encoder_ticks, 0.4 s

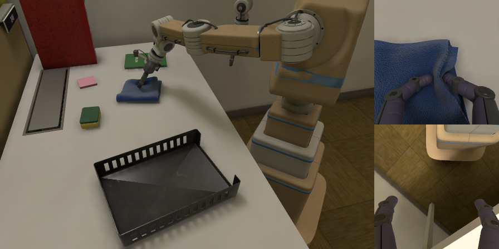R joints 99 20 -96 115 -84 3 95, 335 -155 73, 0 0 -100, 0 100 0, 126, tips 0 -74 146, 0 74 147. L joints 83 3 -85 34 -61 -31 -136, 636 209 24, 47 16 -87, 38 -92 3, 16, tips 0 18 143, 0 -14 142. Torso joints 400. Camera -76 1031 672, 39 -67 -64, -86 -50 0
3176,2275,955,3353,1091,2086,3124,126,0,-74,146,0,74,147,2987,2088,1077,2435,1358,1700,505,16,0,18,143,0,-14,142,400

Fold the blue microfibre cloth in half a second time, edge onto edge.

3176,2275,955,3354,1091,2086,3125,126,0,-74,146,0,74,147,2986,2109,1079,2469,1351,1695,519,0,0,-2,136,0,12,131,400
